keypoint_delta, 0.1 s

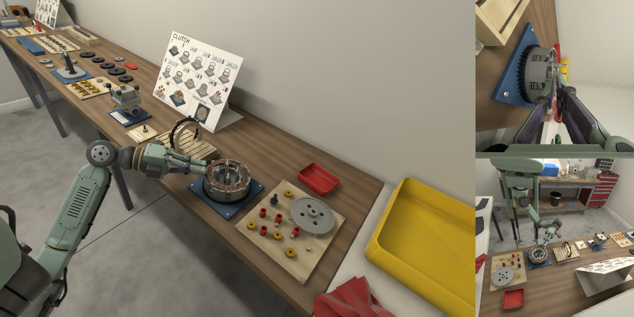R -71 465 473, 98 21 7, 21 -98 1, 6. Base. Camera 547, 5 66 75, 100 -8 0

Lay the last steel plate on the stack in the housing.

R497494500499504500501496500 B500500500
